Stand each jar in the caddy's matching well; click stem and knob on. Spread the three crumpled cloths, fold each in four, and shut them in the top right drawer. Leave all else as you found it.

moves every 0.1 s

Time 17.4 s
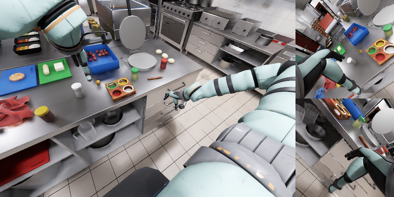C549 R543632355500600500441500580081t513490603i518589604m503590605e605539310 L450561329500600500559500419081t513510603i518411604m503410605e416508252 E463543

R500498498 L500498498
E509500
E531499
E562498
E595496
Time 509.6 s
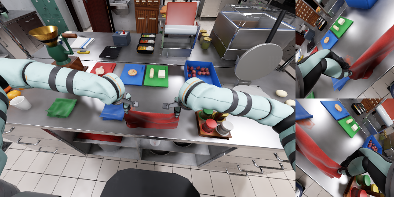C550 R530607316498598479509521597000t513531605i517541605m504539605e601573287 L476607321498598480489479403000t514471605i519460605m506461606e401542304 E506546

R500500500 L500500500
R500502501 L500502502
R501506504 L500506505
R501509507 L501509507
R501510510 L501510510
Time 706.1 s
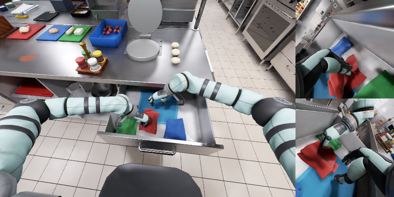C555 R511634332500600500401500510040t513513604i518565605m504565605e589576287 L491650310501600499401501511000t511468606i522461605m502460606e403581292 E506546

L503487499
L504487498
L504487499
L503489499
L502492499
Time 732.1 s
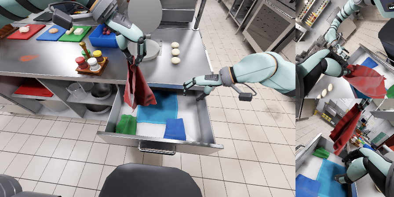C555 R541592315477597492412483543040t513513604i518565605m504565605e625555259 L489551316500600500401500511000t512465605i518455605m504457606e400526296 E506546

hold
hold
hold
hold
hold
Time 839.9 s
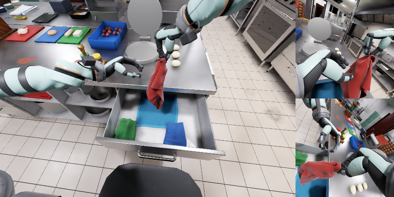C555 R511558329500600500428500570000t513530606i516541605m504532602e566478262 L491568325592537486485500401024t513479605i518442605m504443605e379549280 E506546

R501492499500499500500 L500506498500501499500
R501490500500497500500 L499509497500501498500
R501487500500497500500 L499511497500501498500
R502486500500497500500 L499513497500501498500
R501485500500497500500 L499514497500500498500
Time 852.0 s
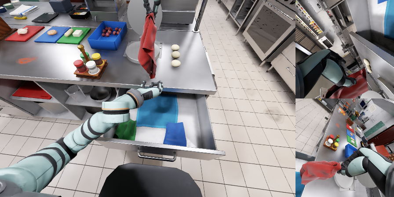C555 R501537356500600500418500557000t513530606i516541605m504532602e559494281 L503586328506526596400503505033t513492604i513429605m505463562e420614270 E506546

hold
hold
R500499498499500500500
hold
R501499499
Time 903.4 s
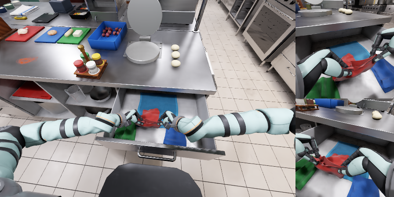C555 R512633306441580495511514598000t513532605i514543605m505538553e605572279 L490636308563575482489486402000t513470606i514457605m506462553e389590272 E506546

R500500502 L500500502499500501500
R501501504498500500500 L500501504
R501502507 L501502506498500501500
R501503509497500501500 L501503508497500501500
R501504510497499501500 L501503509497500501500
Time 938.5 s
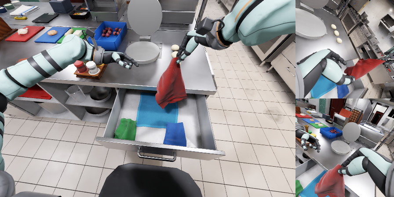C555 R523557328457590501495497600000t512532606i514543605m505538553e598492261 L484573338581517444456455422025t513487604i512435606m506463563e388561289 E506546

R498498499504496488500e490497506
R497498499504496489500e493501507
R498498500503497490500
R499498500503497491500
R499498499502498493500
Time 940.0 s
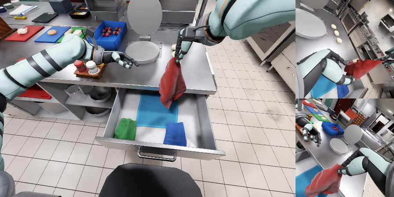C555 R522557328480598505485492599000t512532606i514543605m505538553e592489263 L484572338581517444456455422025t513487604i512435606m506463563e388561288 E506546

hold
hold
hold
hold
hold
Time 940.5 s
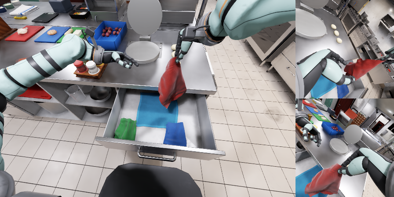C555 R522557328480598505485492599000t512532606i514543605m505538553e592489263 L484572338581517444456455422025t513487604i512435606m506463563e388561288 E506546

hold
hold
hold
hold
hold
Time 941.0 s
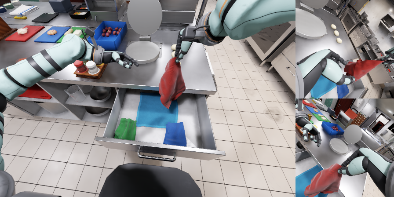C555 R522557328480598505485492599000t512532606i514543605m505538553e592489263 L484572338581517444456455422025t513487604i512435606m506463563e388561288 E506546

hold
hold
hold
R501498498500498500500
R501498498500496500500
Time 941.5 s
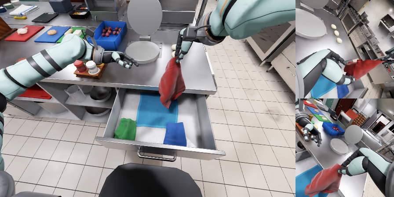C555 R522557328480598505483492598000t512532606i514543605m505538553e592489263 L484572338581517444456455422025t513487604i512435606m506463563e388561288 E506546

R501498498501494500500
R500498498501491500500
R500497498500488500500
R501497498500487500500
R501497498500486501500
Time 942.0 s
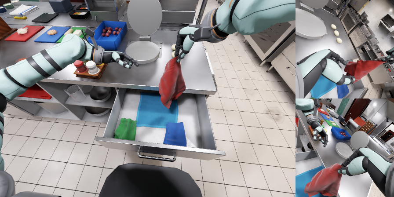C555 R522556327480598501464491593000t512532606i514543605m505538553e597493264 L484572338581517445456455422025t513487604i512435606m506463563e388561288 E506546

R500498498500486501500
R501497498500486500500
R501497498500486500500
R500498497500486500500
R500498498500486500500
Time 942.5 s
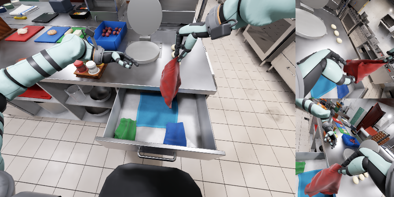C555 R522556327480598496443492582000t512532606i514543605m505538553e603501266 L484572338581517445456455422025t513487604i512435606m506463563e388561288 E506546

R500497498500486500500
R500497498500486500500
R500498497501486500500
R500498497501486500500
R500497498500486500500
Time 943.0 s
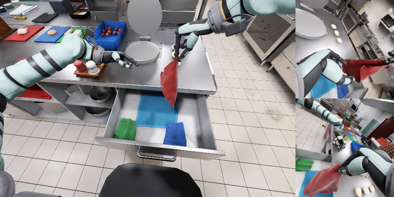C555 R522555326482598491423491564000t512532606i514543605m505538553e606509270 L484572338581517445456455422025t513487604i512435606m506463563e388561288 E506546

R500497498500486500500
R500498498500487501500
R500498498500489500500
R500498498500493500500
R500498498500496500500
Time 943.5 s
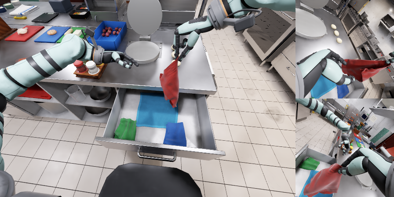C555 R522554325484598487412491546000t511532606i514543605m505538553e606514274 L484572338581517445456455422025t513487604i512435606m506463563e388561288 E506546

R500498498500498500500
hold
hold
hold
hold
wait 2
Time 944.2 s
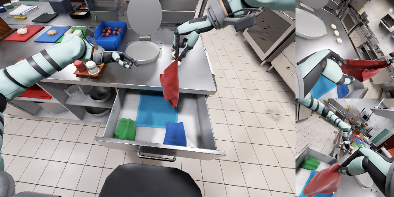C555 R522554325484598487411491544000t511532606i514543605m505538553e605514274 L484572338581517444456455422025t513487604i512435606m506463563e388561288 E506546

hold
hold
hold
hold
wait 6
L502499499500501499500t500499500
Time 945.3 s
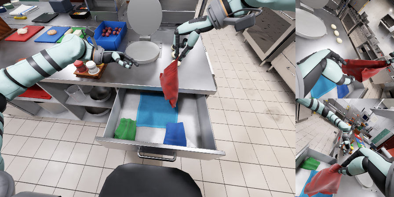C555 R522554325484598487411491544000t511532606i514543605m505538553e605514274 L484572338581517444456455422025t513487604i512435606m506463563e388561288 E506546

L504500500501502498500
L508500501502504496500
L512501501502505494500e516521508
L515502502502506493500e521527509
R501499499 L516502503502507492500e526529510
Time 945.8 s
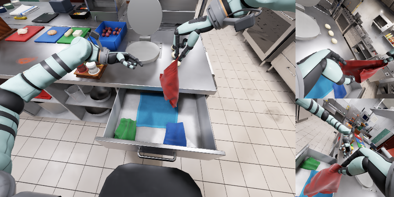C555 R522554325484598487411491544000t511532606i514543605m505538553e605514274 L488573339578512438447461425024t513486604i512435606m506463563e395569292 E506546

L517502503503508491500e529528510
L517502502503508491500e531526509
L517502500503507492500e531524507
L518502497503507492500e530521505
L517501493502506493500e526519503
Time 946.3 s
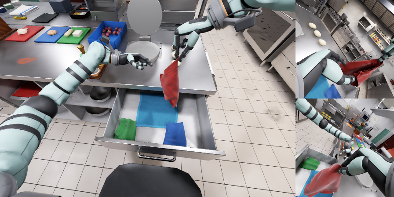C555 R522555325484598487411491544000t511532606i514543605m505538553e605514274 L496575340570504429432473432024t513486604i512435606m506463563e410583295 E506546

L515500490502505495500e519514501
L513500489501503496500
L510499489501502497500
L507499492501502498500
L504499495
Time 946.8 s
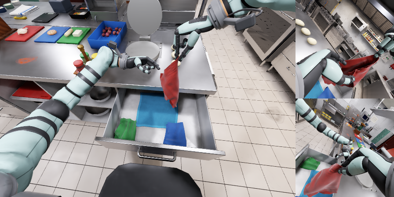C555 R522554325484598487411491544000t511532606i514543605m505538553e605514274 L504576335565500424425482437024t513486604i512435606m506463563e416588295 E506546

L502499497500501499500
hold
hold
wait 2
L501498498
L502498496
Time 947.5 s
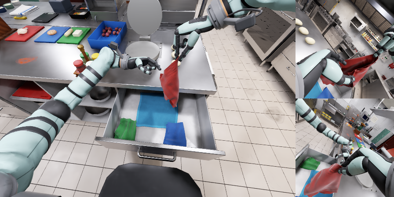C555 R522554325484598487411491544000t511532606i514543605m505538553e605514274 L504576335564500423424482437024t513486604i512435606m506463563e416588295 E506546

L503499494
L505499492
L506499491500499500500
L507499490
L508498489
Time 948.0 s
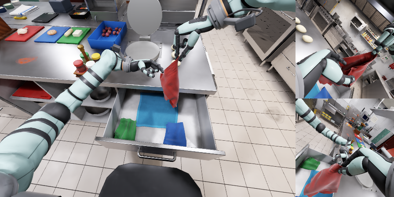C555 R522554325484598487411491544000t511532606i514543605m505538553e605514274 L508576330565500424425482437024t513486604i512435606m506463563e416590294 E506546

L508498489
L507499490
L506499492
L504499494
L502499495
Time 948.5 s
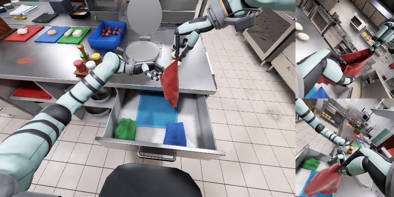C555 R522554325484598487411491544000t511532606i514543605m505538553e605514274 L511576327565500424425482437024t513486604i512435606m506463563e416591293 E506546

hold
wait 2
Lt500495500i500506500
L500498499
Lt500495500i500507500
Lt500496500i500507500
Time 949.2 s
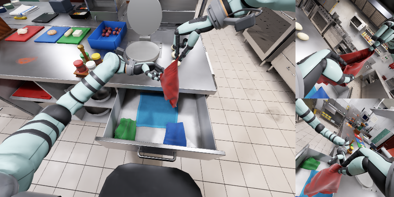C555 R522554325484598487411491544000t511532606i514543605m505538553e605514274 L511576326565500424425482437017t513482605i513441606m506463563e416592293 E506546

Lt500496500i500507500
Lt500496500i501507500
Lt500496500i501507500
Lt500496500i501507500
Lt500495500i501507500
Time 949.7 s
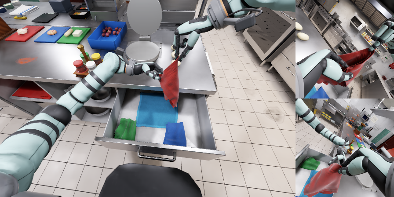C555 R522554325484598487411491544000t511532606i514543605m505538553e605514274 L511576326565500424425482437007t513476605i513451606m506463563e416592293 E506546

Lt500495500i501507499
Lt500495500i501507498
Lt500495500i501507498
Lt499495500i500504499
Lt499494499
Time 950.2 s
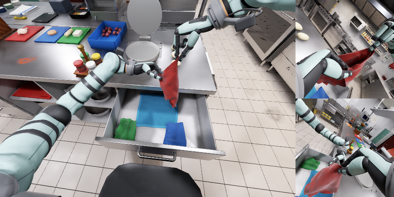C555 R522554325484598487411491544000t511532606i514543605m505538553e605514274 L511576326565500424425482437000t513471605i514458605m506463563e416592293 E506546

Lt500492499
Lt500494499i500501500
Lt500492498i501506498m500500499
Lt501488496i502511496m500500497
Lt501487495i502512495
Lm500500497
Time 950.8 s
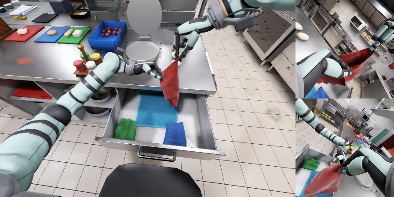C555 R522554325484598487411491544000t511532606i514543605m505538553e605514274 L511576326565500424425482437000t513469605i514457605m506463560e416592293 E506546

Lm500500497
hold
Lm500500497
hold
Lm500500497
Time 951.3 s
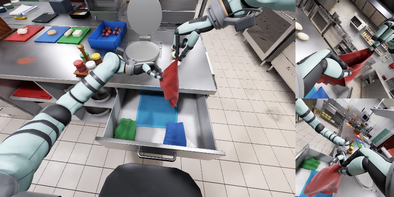C555 R522554325484598487411491544000t511532606i514543605m505538553e605514274 L511576326565500424425482437000t513469605i514457605m506463556e416592293 E506546

hold
Lm500500498
Lm500499498
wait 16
R499499499500501500500 L499499499501499501500
R499501499499503501500e498497500 L498499500502498503500
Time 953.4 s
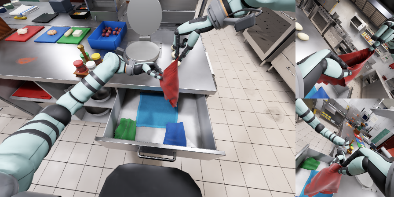C555 R522554325484598487411491545000t511532606i514543605m505538553e605514274 L511576326565500424425482436000t513469605i514457605m506462553e416591292 E506546

R499503500499505502500e500498499 L496499500503497504500
R499504501498508502500 L494499500505496506500
R498506501498510503500 L493499501506495507500
R498508501498511504500 L493499501506495508500
R498508502497512504500 L493499501507494509500
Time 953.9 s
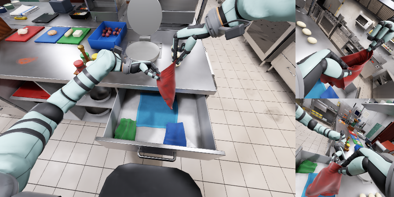C555 R521558326478597486418489557000t512532606i514543605m505538553e606514273 L508577328569513429432480430000t513469605i514457605m506462553e410587293 E506546

R498508502497512504500 L493499502507494509500
R498507501497512503500 L492499502507494509500
R498507501497512503500 L492499501507494509500
R498508501497512504500 L493499501506494508500
R498508501498512504500 L493499501506494508500
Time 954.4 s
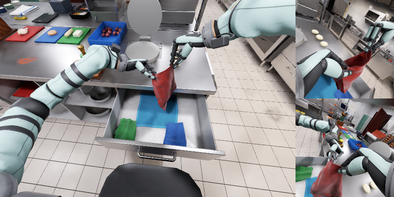C555 R520563328467593487436488576000t512532606i514543605m505538553e606511272 L504578330573535442445479419000t513469605i514457605m506462553e403580293 E506546

R498508501498512503500 L493499501507495509500
R498508501497512503500e489486500 L493500501507495509500
R498508501497512504500e486483500 L493500501506494509500
R498507501497512504500 L493499501506494509500t501488496
R497507501498512503500e476476500 L493499501507494509500
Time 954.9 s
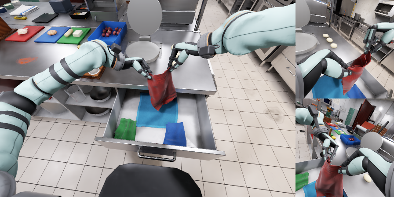C555 R518568330458590490456489589000t512532606i514543605m505538553e600502270 L500579331572553455458481411000t513469605i514457605m506462553e397572293 E506546

R497509501497511503500e472477502 L494499501507494508500
R497509499496511503500e501510508 L493500501507494508500
R498508500497512503500e523534511 L494500501507494509500
R501507503498513504500 L496500502506494509500
R500507502498513504500 L495500501506494509500
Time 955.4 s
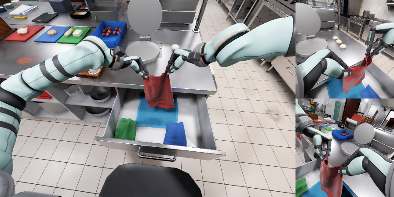C555 R517573331452587494474492596000t512532606i514543605m505538553e601507274 L497580333567568469470487406000t513469605i514457605m506462553e395565293 E506546

R498507501498513504500 L493499501507494509500
R497507500497512505500 L493499500507494509500
R497508501497512505500 L494499500507494509500
R498508501497512504500 L494500501506495509500
R499508501497511503500 L495500501505495508500
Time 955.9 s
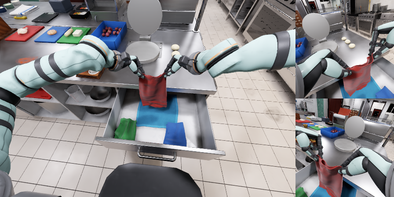C555 R516578332444583503500497600000t512532606i514543605m505538553e602515278 L493581335556582487483496401000t513469605i514457605m506462553e395560294 E506546

R499506500498509503500 L496500501505495507500
R499503500499506502500 L497500500504497505500
R499502499499504501500 L498499499502498503500
hold
R500499499
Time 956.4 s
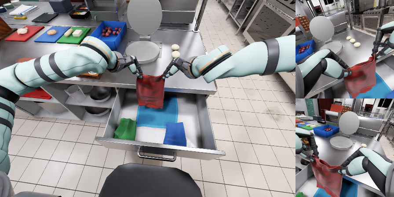C555 R515581333442581507511500599000t512532606i514543605m505538553e602518280 L491582335549587495489500401000t513469605i514457605m506462553e396558295 E506546

hold
hold
hold
hold
hold
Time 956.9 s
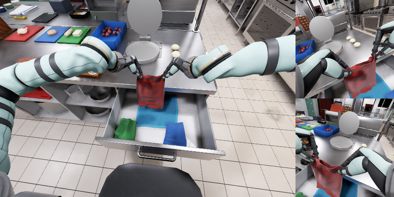C555 R515581333442581507511500599000t512532606i514543605m505538553e602518280 L491582335549587495489500401000t513469605i514457605m506462553e396558295 E506546

hold
hold
hold
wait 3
R500500499 L500500499
R500501500 L500501500
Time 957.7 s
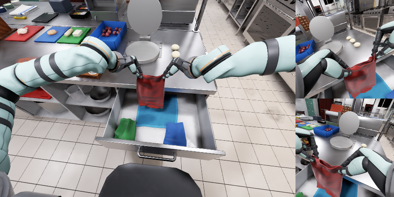C555 R515581333442581507511500599000t512532606i514543605m505538553e602518280 L491582335549587495489500401000t513469605i514457605m506462553e396559295 E506546

R501503501 L501503501
R501505502 L501505502
R502507503 L501507503
R502508503 L502508504
R502508503 L502508504
